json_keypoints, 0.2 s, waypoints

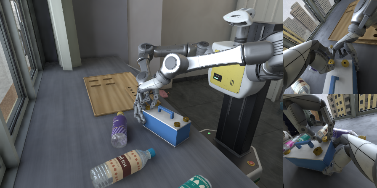R 673 61 40, -17 80 -57, 98 20 0, 84, tips 10 1 134, 27 104 137, 8 99 136, -11 46 60. L 699 70 109, 0 1 -100, -72 69 1, 15, tips 16 -35 134, 26 -66 135, 6 -66 135, -11 -47 60. Base. Camera 1076 702 521, -43 -79 -43, -88 48 0
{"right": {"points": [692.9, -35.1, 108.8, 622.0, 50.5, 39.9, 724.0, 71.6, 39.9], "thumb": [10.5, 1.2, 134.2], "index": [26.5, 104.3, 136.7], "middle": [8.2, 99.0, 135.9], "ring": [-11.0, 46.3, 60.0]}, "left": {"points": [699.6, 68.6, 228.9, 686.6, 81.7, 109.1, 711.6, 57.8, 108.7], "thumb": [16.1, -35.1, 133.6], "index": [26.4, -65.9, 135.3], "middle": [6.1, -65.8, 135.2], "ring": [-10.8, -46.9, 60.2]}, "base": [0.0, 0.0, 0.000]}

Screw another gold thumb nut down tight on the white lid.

{"right": {"points": [692.9, -35.2, 109.4, 629.4, 51.8, 40.2, 716.8, 70.0, 40.5], "thumb": [2.5, 32.2, 132.2], "index": [26.8, 99.6, 137.6], "middle": [7.4, 77.5, 133.0], "ring": [-11.0, 46.4, 60.1]}, "left": {"points": [702.3, 70.8, 228.9, 696.5, 80.7, 109.0, 704.9, 62.6, 108.8], "thumb": [16.0, -48.9, 129.6], "index": [24.8, -57.4, 132.5], "middle": [5.9, -58.4, 132.6]}, "base": [0.0, 0.1, 0.000]}
